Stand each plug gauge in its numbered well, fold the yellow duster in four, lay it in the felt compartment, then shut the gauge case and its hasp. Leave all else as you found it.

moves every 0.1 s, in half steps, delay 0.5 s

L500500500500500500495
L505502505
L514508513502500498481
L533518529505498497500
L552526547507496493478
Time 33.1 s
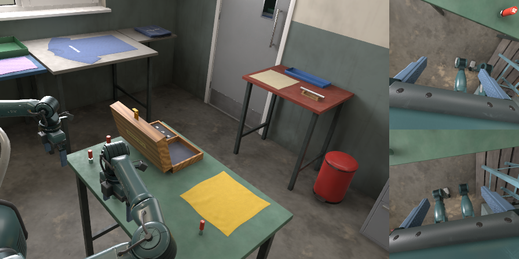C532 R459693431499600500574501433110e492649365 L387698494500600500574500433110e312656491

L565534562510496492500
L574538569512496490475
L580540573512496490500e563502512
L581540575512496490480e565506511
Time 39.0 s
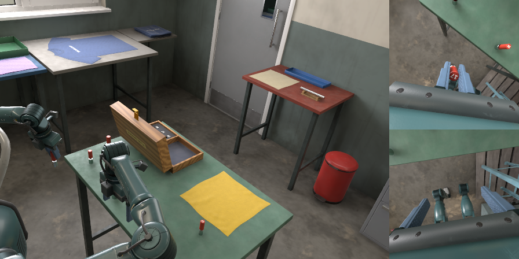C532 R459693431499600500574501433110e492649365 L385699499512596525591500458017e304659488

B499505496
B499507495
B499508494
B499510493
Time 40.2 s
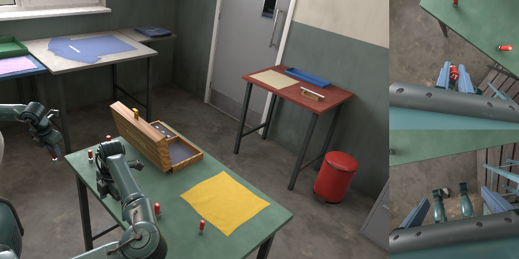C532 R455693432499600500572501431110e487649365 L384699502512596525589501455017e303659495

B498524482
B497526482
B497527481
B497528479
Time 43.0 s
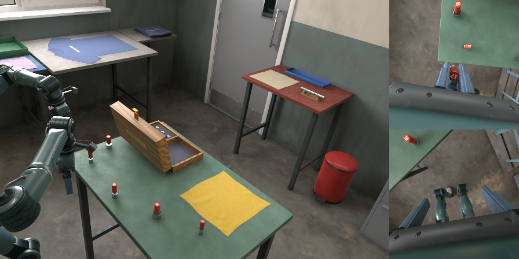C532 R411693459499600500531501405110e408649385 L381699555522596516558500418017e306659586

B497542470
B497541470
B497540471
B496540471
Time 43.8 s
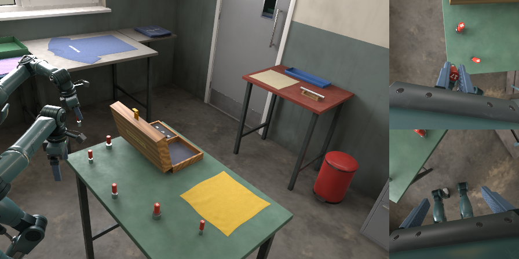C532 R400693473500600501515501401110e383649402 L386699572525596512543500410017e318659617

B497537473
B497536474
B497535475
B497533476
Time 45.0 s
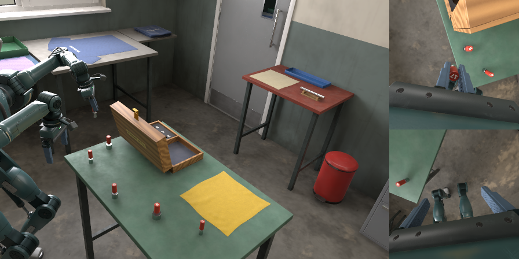C532 R388693496500600501490501400110e355649430 L398699596527596506520501402017e342659655

B497522484
B498520485
B498519486
B498518487
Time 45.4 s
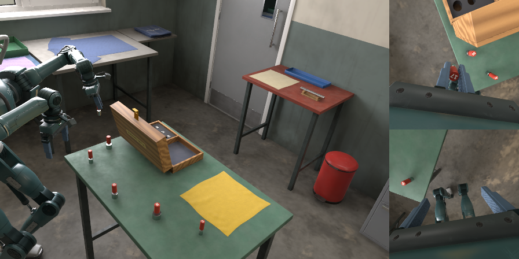C532 R385693503500600501484501401110e349649439 L402699601527596504514500401017e350659663

B498516488
B499515489
B499513491
B499511492
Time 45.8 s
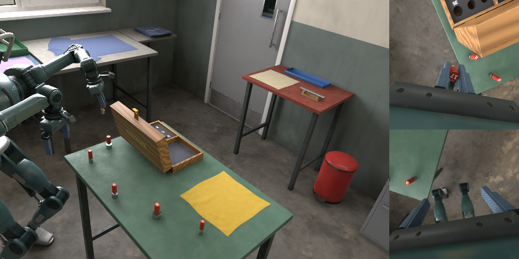C532 R384693508500600501480501402110e344649445 L406699606527596503509500400017e356659670

B499509493
B499508494
B499506496
B499504497
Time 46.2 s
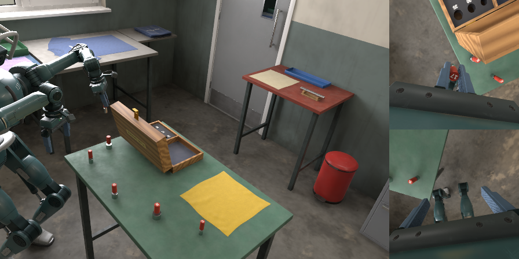C532 R383693511500600501476501403110e341649451 L408699608527596502506500400017e361659674

B500503498
hold
hold
hold
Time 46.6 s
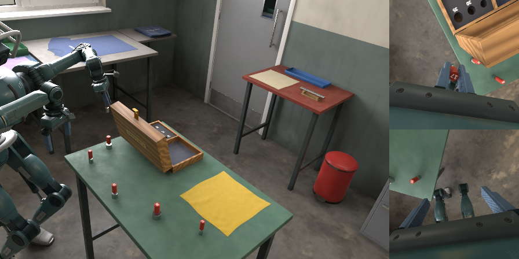C532 R383693513500600501474501403110e340649454 L410699610528596501504500400017e364659677

L500500500
L509502508
L519504516
L539508530
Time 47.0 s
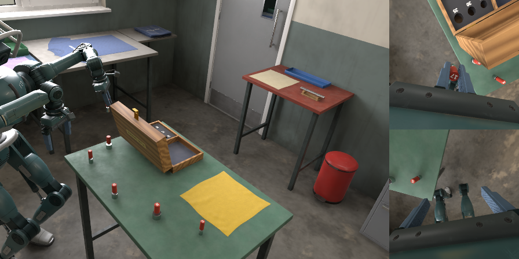C532 R383693514500600501473501404110e339649455 L411699611528596501503500400017e365659678

L557512544
L574516551
L586518549
L594518541
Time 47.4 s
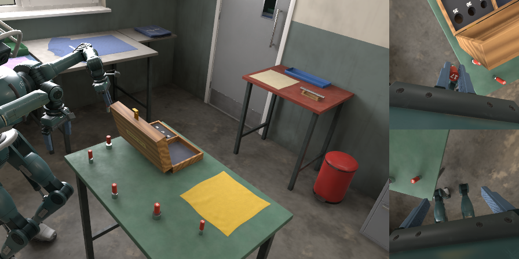C532 R383693514500600501474501404110e339649455 L411700611528596501503501400017e365659678

L597520533500498498500
L602520522e540488463
L604518510
L605516496
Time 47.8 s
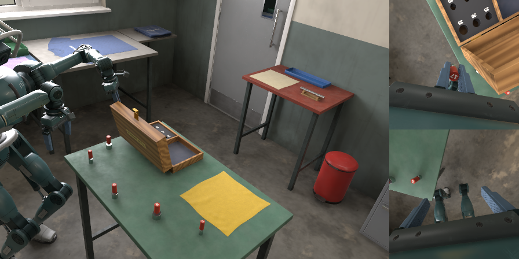C532 R383693514500600501474501404110e339649455 L422702619527596501503500400017e364662679

L603518483
L601516473
L594518465
L578528466
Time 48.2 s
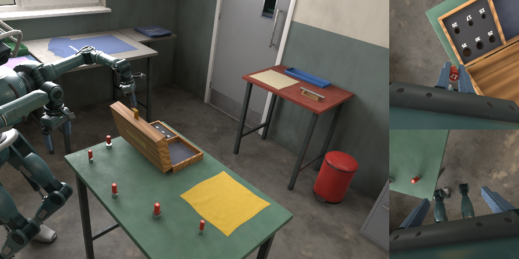C532 R383693514500600501473501404110e339649455 L443707627527596501504500400017e370661674

L558542473
L534554482
L516558489
L505548495
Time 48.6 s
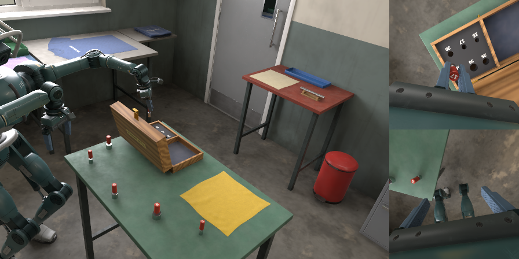C532 R383693514500600501474500404110e339649455 L464710625527596501504500400017e383661659

L501532496
L500516498
hold
hold
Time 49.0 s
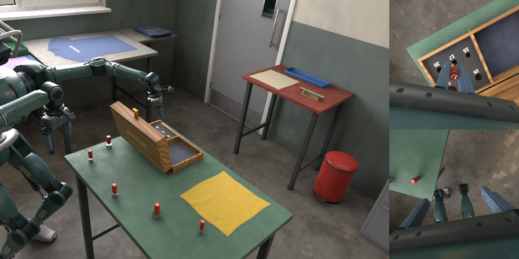C532 R383693514500600501474501404110e339649455 L477717620527596501504500400017e391666645

hold
hold
L494506497501498486500
L489514492501498472500
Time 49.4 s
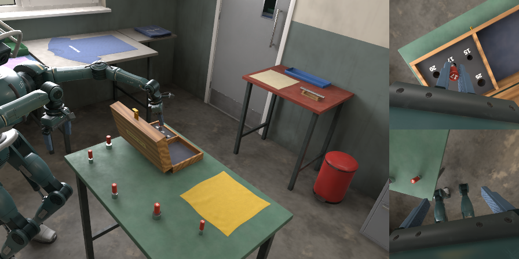C532 R383693514500600501474501404110e339649455 L478727619528596501504500400017e392669644

L489514494500500478500
L494510497
L496508499e497496504
L496508499500500502500e500494498
L502506500500500512500
